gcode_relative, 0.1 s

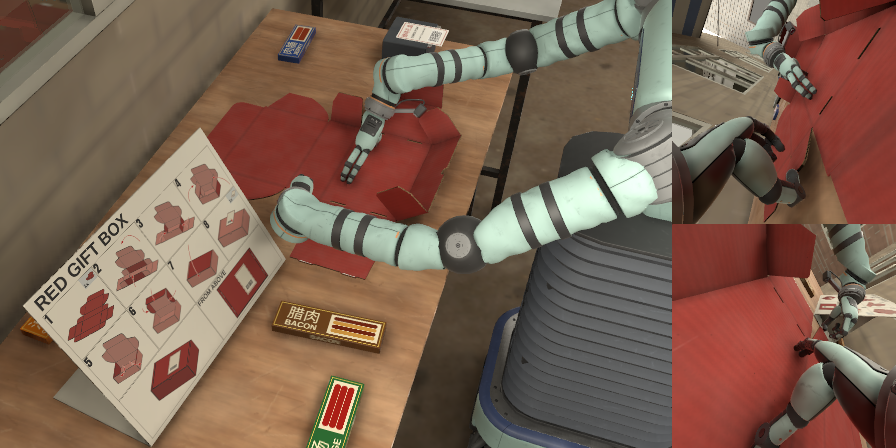R 585 -7 -3, 21 -1 -98, 14 99 2, 81, tips 13 -32 88, 18 110 90, 3 110 91. L 659 186 32, 37 -29 -88, -11 93 -35, 17, tips 13 -17 92, 15 -58 91, 5 -36 62. Base. Camera 249 1127 1033, 23 -66 -72, -94 -33 0

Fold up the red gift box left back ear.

T2 G91 G1 X-0.4 Y-6.0 Z8.3 A-0.2 B0.6 C-0.3 S12.0
T2 M100 (thumb) -0.2 -1.5 -1.5
